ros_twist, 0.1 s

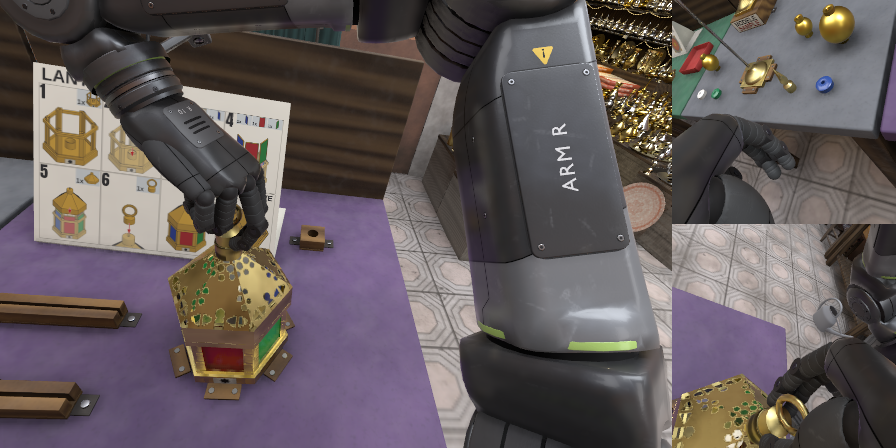R 410 -194 221, 0 -1 -100, -92 -40 0, 21, tips 15 27 125, 24 63 126, 6 63 126, -10 42 56, -22 42 51. L 494 361 204, 0 0 -100, -100 0 0, 48, tips 15 -15 125, 24 -78 126, 6 -78 125, -10 -41 66, -22 -39 59. Base. Head -46 30. Camera 165 -64 459, 48 -62 -62, -70 -70 15

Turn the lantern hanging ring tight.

right_twist: {linear: {x: 0.000, y: 0.000, z: 0.000}, angular: {x: -0.03, y: 0.03, z: 0.40}}
right_gripper: {position: 0.023}
right_thumb: {thumb_x: 0.000, thumb_y: -0.015, thumb_z: 0.002}
right_index: {index_x: 0.001, index_y: 0.013, index_z: 0.001}
right_middle: {middle_x: 0.000, middle_y: 0.013, middle_z: 0.002}
right_ring: {ring_x: 0.000, ring_y: 0.000, ring_z: 0.000}
right_little: {little_x: 0.000, little_y: 0.000, little_z: 0.000}
left_twist: {linear: {x: -0.003, y: 0.000, z: 0.001}, angular: {x: 0.00, y: 0.00, z: 0.00}}
left_gripper: {position: 0.048}
left_thumb: {thumb_x: 0.000, thumb_y: 0.000, thumb_z: 0.000}
left_index: {index_x: 0.000, index_y: 0.000, index_z: 0.000}
left_middle: {middle_x: 0.000, middle_y: 0.000, middle_z: 0.000}
left_ring: {ring_x: 0.000, ring_y: 0.000, ring_z: 0.000}
left_little: {little_x: 0.000, little_y: 0.000, little_z: 0.000}
cmd_vel: {linear: {x: 0.000, y: 0.000}, angular: {z: 0.00}}
head: {pan: 0.00, tilt: 0.00}
